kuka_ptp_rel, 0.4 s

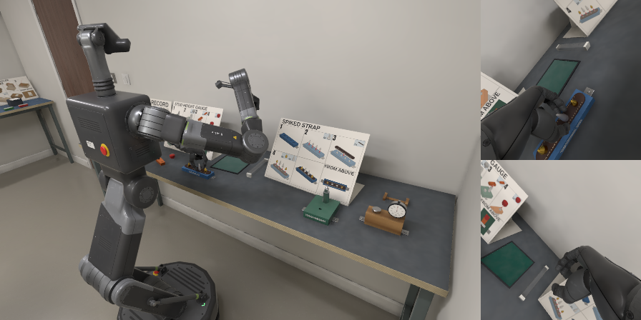R joints 56 47 -28 112 59 -97 26, 478 -252 302, 0 1 -100, 97 25 0, 24, tips 15 27 124, 24 66 125, 7 66 125, -10 40 66, -21 39 59. L joints 74 22 -110 117 25 -69 88, 354 -18 42, -1 0 -100, -90 43 1, 22, tips 15 -28 125, 24 -65 125, 6 -66 126, -10 -40 63, -21 -39 57. Torso joints 389. Base. Camera -498 -951 699, 70 55 -45, 58 -81 -7

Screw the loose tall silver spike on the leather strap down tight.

R: PTP_REL {A1 0.06, A2 -0.10, A3 -0.09, A4 0.05, A5 -0.09, A6 -0.08, A7 0.10}
L: PTP_REL {A1 -9.67, A2 -11.07, A3 9.63, A4 -9.05, A5 3.81, A6 -30.71, A7 27.37}
L: GRIP(22.6)
L: SET_ring({ring_x 0.1, ring_y 0.0, ring_z 1.9})
